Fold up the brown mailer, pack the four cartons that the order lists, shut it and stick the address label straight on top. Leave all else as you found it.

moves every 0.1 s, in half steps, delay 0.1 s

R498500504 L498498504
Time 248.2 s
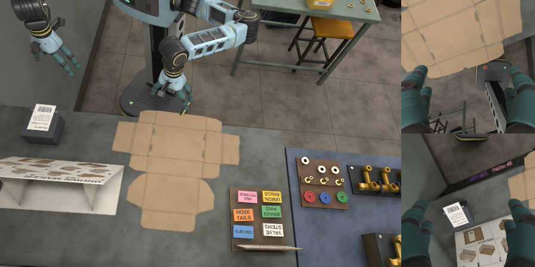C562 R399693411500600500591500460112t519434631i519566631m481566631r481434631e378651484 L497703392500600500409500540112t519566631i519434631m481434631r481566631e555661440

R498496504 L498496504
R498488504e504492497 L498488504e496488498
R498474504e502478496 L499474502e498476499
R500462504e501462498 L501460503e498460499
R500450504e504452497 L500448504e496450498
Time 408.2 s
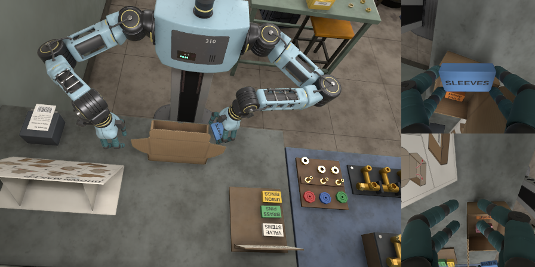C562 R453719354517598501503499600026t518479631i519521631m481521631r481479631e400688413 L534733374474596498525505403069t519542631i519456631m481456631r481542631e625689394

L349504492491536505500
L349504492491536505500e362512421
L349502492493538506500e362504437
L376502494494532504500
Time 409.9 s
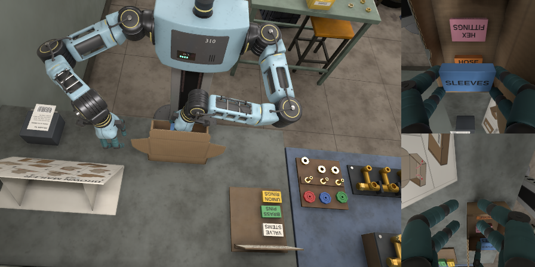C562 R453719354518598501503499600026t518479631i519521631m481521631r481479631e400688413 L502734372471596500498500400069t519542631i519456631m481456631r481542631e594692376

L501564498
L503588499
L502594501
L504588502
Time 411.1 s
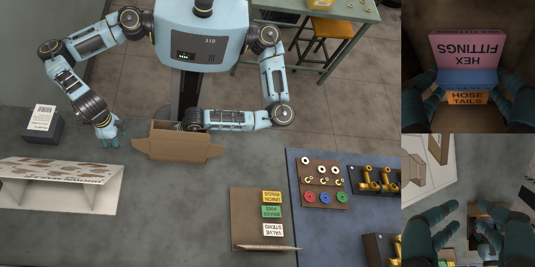C562 R453719354518598501503499600026t518479631i519521631m481521631r481479631e400688413 L502759371471596500498500400068t519541631i519457631m481456631r481542631e594703380

hold
Lt500496500i500506500m500508500r500493500
Lt500499500i500499500m500499500r500499500
Lt500502500i500498500m500498500r500502500
Lt500504500i500496500m500496500r500504500
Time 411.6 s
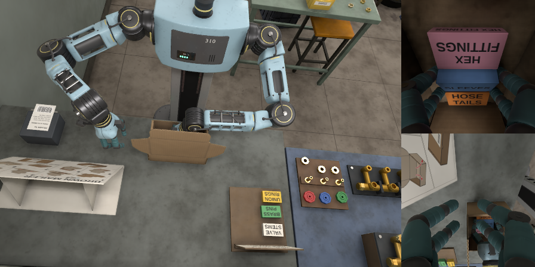C562 R453719354518598501503499600026t518479631i519521631m481521631r481479631e400688413 L502759371471596501498500400071t519542631i519455631m481454631r481543631e594703380

Lt500511500i500491500m500491500r500510500
Lt500511500i500489500m500492500
Lt500506500i500488500m500496500r500506500
Li500491499r500502500
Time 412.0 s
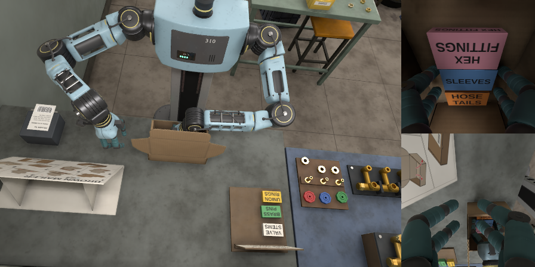C562 R453719354518598501503499600026t518479631i519521631m481521631r481479631e400688413 L502759371471596501498500400090t519553631i519447631m481447631r481552631e594703380

L501472503t500499500i500494499
L501426503i500500499
L505384504t500497500i500505501m500504500r500496500
L510362507500498500500t500493501i500512502m500510501r500490501
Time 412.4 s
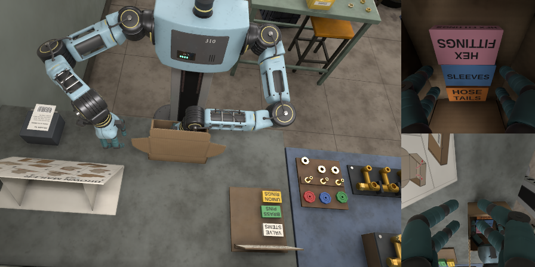C562 R453719354518598501503499600026t518479631i519521631m481521631r481479631e400688413 L502750372471596500498499400092t519552631i519444631m481448631r481552631e594699379

L533372509504490497500t499500500i500504500m500500499r500501500
L570400511505476494500t500503500
L608436511509464491500m500495499r500505499e584464520
L632468512512456488500e606474537
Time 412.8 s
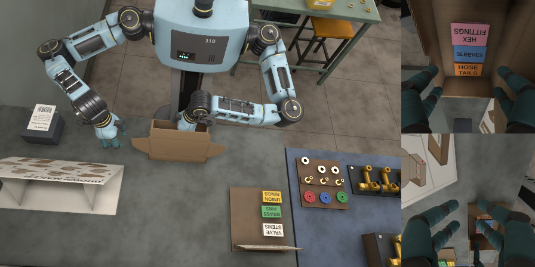C562 R453719354518598501503499600026t518479631i519521631m481521631r481479631e400688413 L511732373473596499509501400087t519552631i519448631m481449631r481551632e602691379

L643488511513452486500
L648498511513450486500
L648500511513448486500
L650502511514448485500
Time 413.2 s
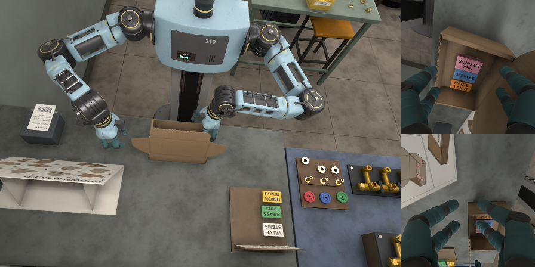C562 R453719354518598501503499600026t518479631i519521631m481521631r481479631e400688413 L536730374480598499537507407088t519552631i519448631m481448631r481552631e621688389

L649502509514448485500
L649502504514448485500
L646502487511446485500
L639504464509444486500
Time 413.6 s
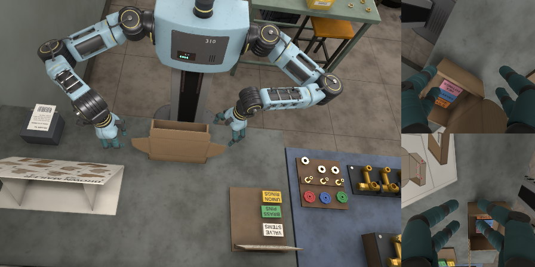C562 R453719355518598501503499600026t518479631i519521631m481521631r481479631e400688413 L557731375486599501561509421088t519552631i519448631m481448631r481552631e636684406

L625504438508442488500
L610506413505442489500
L594506392503444488500
L582506379501446489500e483500465
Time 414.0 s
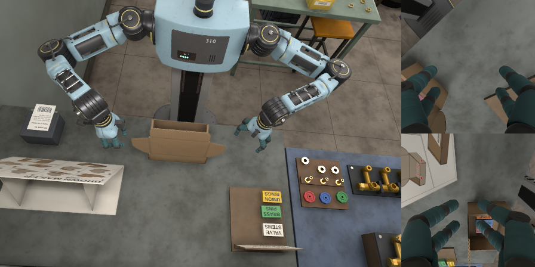C562 R453719355518598501503499600026t518479631i519521631m481521631r481479631e400688413 L578731364492600502584508446088t519552631i519448631m481448631r481552631e640682412

L574506373500446491500
L570506372497448492500
L569510373497448492500
L567516373497450492500
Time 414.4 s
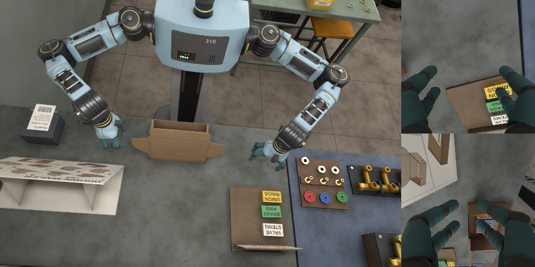C562 R453719354518598501503499600026t518479631i519521631m481521631r481479631e400688413 L592733339496600501597504477088t519552631i519448631m481448631r481552631e635683404

L556538383497456492500
L537572398496470494500
L522578426498482495500
L511554459
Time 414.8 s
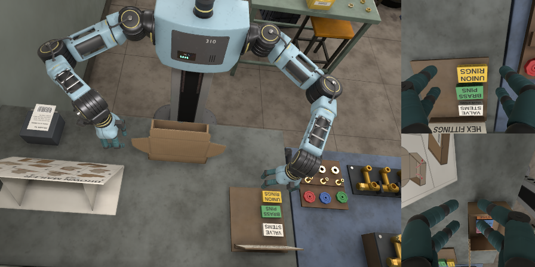C562 R453719354517598501503499600026t518479631i519521631m481521631r481479631e400688413 L599742321499600501600501497088t519552631i519448631m481448631r481552631e626686393

L505524485
hold
hold
hold
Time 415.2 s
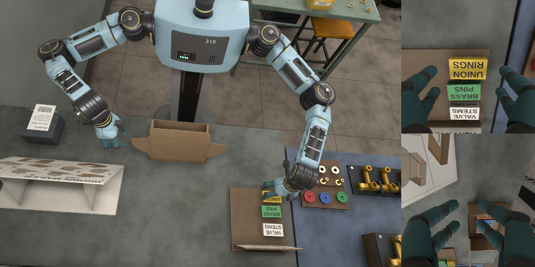C562 R453719355518598501503499600026t518479631i519521631m481521631r481479631e400688413 L600745319500600500600500499088t519552631i519448631m481448631r481552631e624688392

L500518500t500501500i500498500m500498500r500502500
L501536498
L503546499i500499500
L502546501
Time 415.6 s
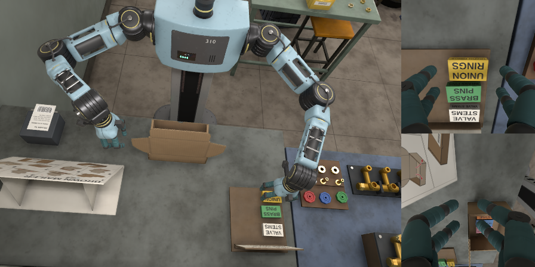C562 R453719354518598501503499600026t518479631i519521631m481521631r481479631e400688413 L600749319500600500600500499090t519553631i519447631m481447631r481553631e623689391

L501546503
L499542502
L499528502
hold
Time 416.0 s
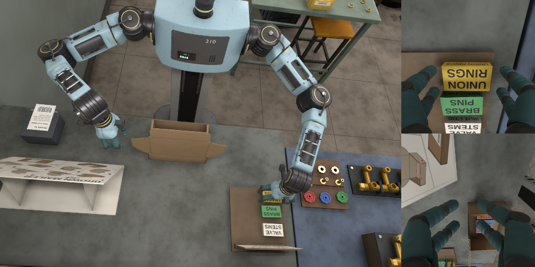C562 R453719354518598501503499600026t518479631i519521631m481521631r481479631e400688413 L600757318500600500600500499090t519553631i519447631m481447631r481554631e622692391

hold
L501500503
hold
hold
Lt500489500i500512500m500513500r500488500
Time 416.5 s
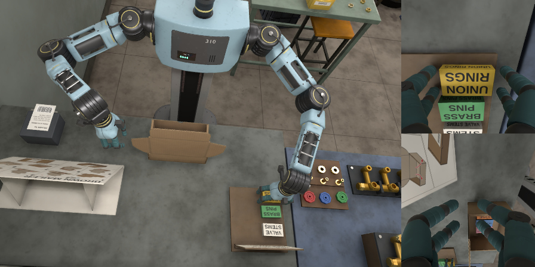C562 R453719354518598501503499600026t518479631i519521631m481521631r481479631e400688413 L600758318500600500600500499089t519553631i519447631m481447631r481553631e622692391

hold
Lt500489500i500512500m500512500r500488500
Lt500499500i500504500m500504500r500496500
Lt500496500i500509500m500508500r500492500
Lt500492500i500514500m500514500r500487500
L500472504e504484500
